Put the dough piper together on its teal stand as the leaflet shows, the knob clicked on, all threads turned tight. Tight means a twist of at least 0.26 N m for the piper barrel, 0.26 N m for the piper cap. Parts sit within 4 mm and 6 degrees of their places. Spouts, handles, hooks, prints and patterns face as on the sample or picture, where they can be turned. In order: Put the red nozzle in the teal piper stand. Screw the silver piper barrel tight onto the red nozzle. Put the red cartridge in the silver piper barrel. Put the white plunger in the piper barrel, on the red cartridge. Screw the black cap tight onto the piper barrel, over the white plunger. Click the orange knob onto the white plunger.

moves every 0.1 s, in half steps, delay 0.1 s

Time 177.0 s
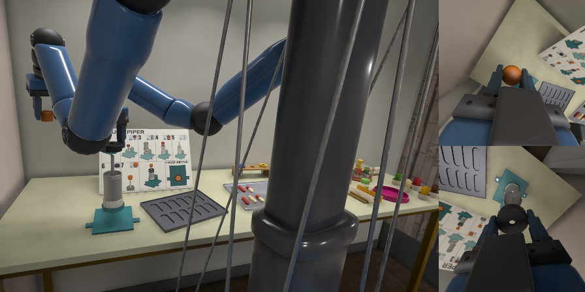C516 R421568450500600499450499413061e498533430 L370547454476594524570500571037e432541393

hold
hold
hold
hold
hold
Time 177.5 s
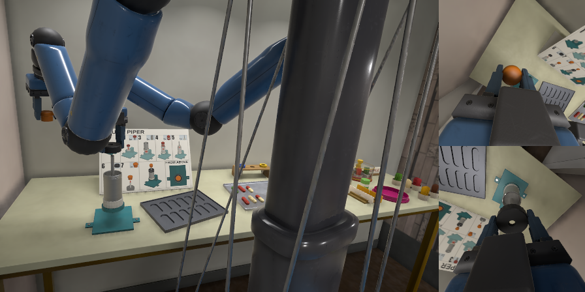C516 R421568450500600499450500413061e498533429 L370547454476594524570500571037e432541393

R507506492
R514514488
R514524490
R506532494
R503538497
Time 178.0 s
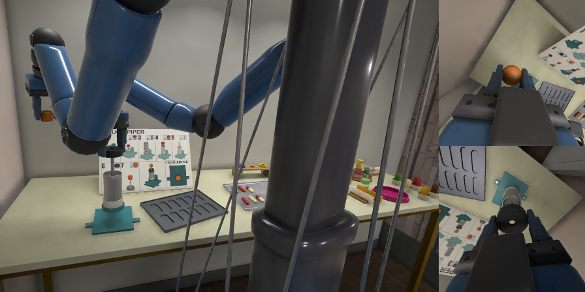C516 R422572448500600499450500413061e500535428 L370547454476594524570500571037e432541393

R503540497
R503544497
R501544496
R503538497
R503532497
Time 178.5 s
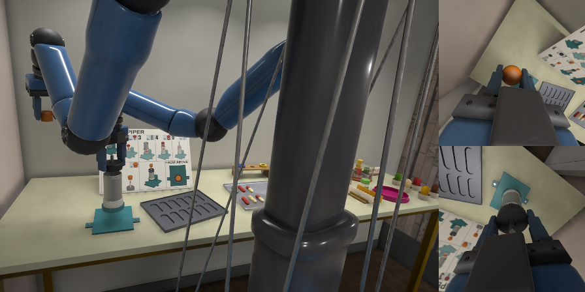C516 R422583448501600499450500413061e502537428 L370547454476594524570500571037e432541393

R503526499
R503518499
R503510497
hold
hold
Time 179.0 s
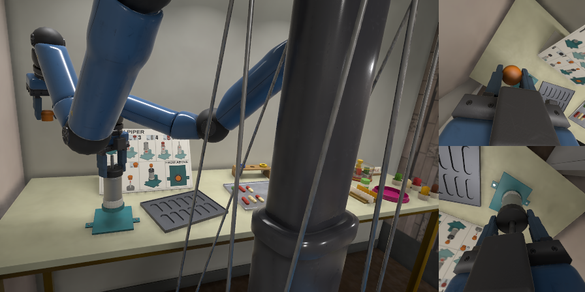C516 R422587448501600500450500413061e502537428 L370547454476594524570500571037e432541393

R501508496500532500500
R501508496500568500500
R501508496500592500500
R501508496500606500500
R501508496500612500500
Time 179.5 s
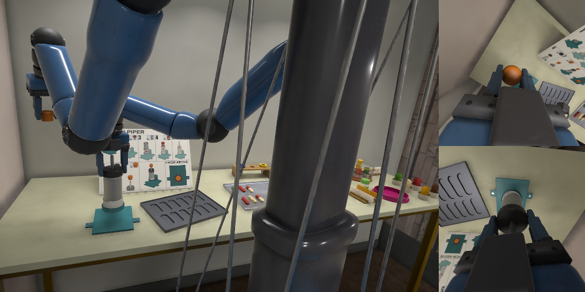C516 R422587448500600499413500451061e502537428 L370547454476594524570500571037e432541393

R501508496500612500500
R501508496500612500500
R501508496500614500500
R501508498500614500500
R501508498500612500500
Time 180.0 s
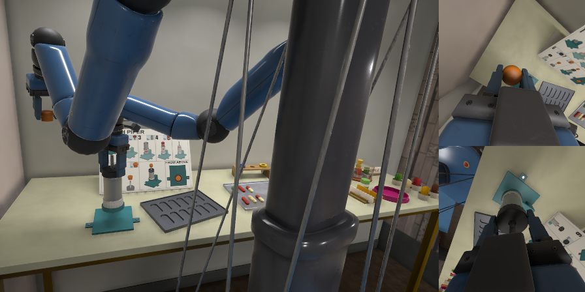C516 R422588448500600499414500552061e502538428 L370547454476594524570500571037e432541393

R501508498500614500500
R501508498500614500500
R501508498500614500500
R501508496500614500500
R501508496500612500500
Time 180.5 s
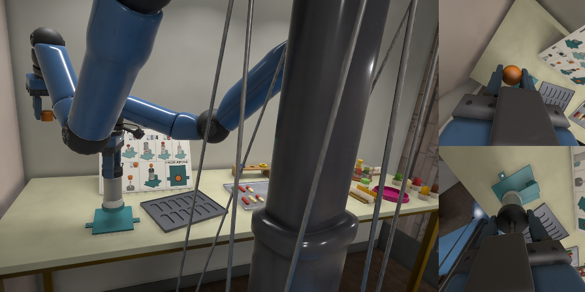C516 R422588448499600500504500600061e503538428 L370547454476594524570500571037e432541393

R501508498500612500500
R501508498500614500500
R501508496500614500500
R501508496500612500500
R503508497500612500500
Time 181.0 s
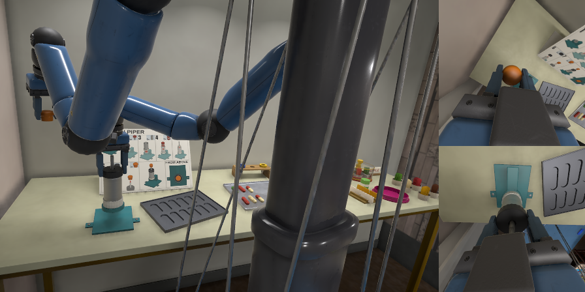C516 R422588449500600501589500546061e503538428 L370547454476594524570500571037e432541393

R503508497500614500500
R501508496500614500500
R501508496500614500500
R501508496500614500500
R501508496500612500500
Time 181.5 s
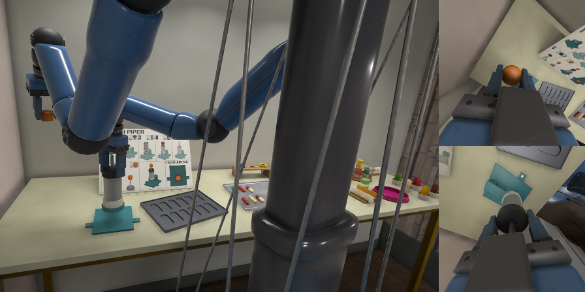C516 R422588449500600501583500444061e502538428 L370547454476594524570500571037e432541393

R501508496500610500500
R501508496500600500500
R501508496500582500500
R501508496500554500500
R501508496500528500500
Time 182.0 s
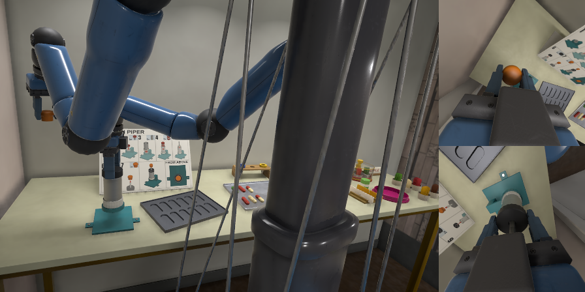C516 R422588448501600500510500400061e502537428 L370547454476594524570500571037e432541393

R501508496500512500500
hold
hold
R501504496500500500511
R501502496
R501502496500498500500
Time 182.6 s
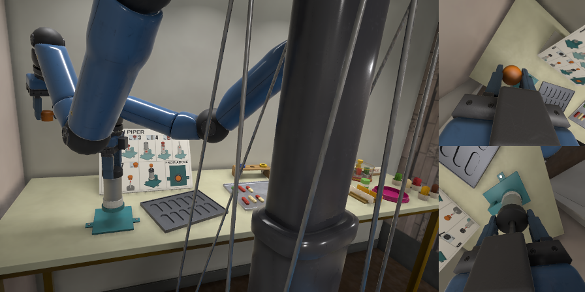C516 R422588448501600500501500400061e502537428 L370547454476594524570500571037e432541393

R501502496500490500500
R501500496500464500500
R503498499500434500500
R504500499500408500500
R504500499500392500500
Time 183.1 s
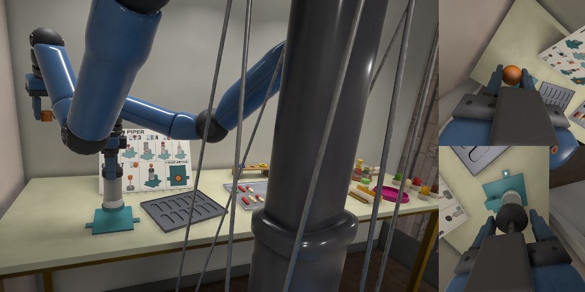C516 R422588448501600500537500407072e502537428 L370547454476594524570500571037e432541393

R503500497500388500500
R503500497500386500500
R503500497500384500500
R503500499500386500500
R501500498500386500500
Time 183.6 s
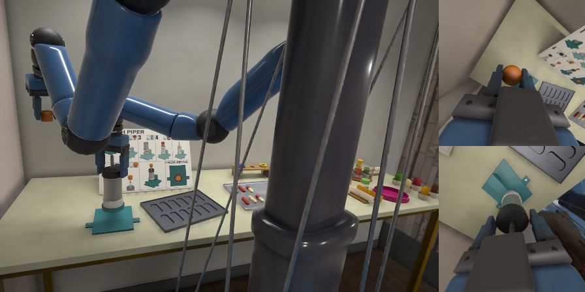C516 R422588448500600501599500488072e503538427 L370547454476594524570500571037e432541393

R503500497500386500500
R503500497500386500500
R503500497500386500500
R503500499500386500500
R503500499500386500500
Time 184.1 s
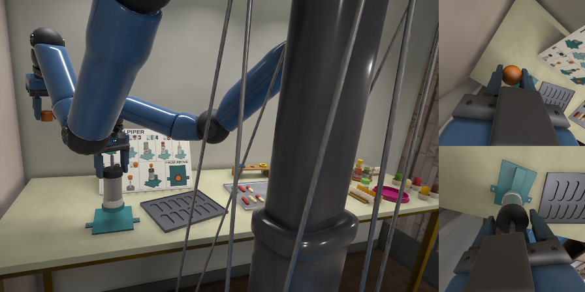C516 R422588448500600500558500582072e503538427 L370547454476594524570500571037e432541393

R503502497500384500500
R503500497500384500500
R503500497500386500500
R501500496500386500500
R503500497500386500500
